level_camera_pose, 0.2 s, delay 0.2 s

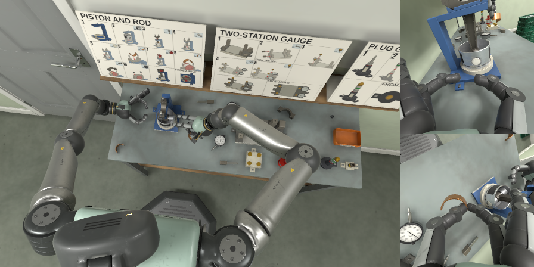R -39 1184 339, -51 86 2, -73 -45 51, 0, tips 0 -8 144, 23 81 144, 0 5 146, -23 87 141. L -251 1249 460, 98 18 -4, -9 29 -95, 22, tips 0 21 129, 23 -103 129, 0 -19 131, -23 -99 132. Base. Camera 1307, 0 96 27, 100 0 0
R490796335449586502427455551000t500500500i500500500m500500500r500500500 L437812365598518496491529405022t500500500i500500500m500500500r500500500 B500500500

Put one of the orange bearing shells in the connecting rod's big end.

R485790339429570502430429508000t500515492m500476486r500502499 Lr500497497
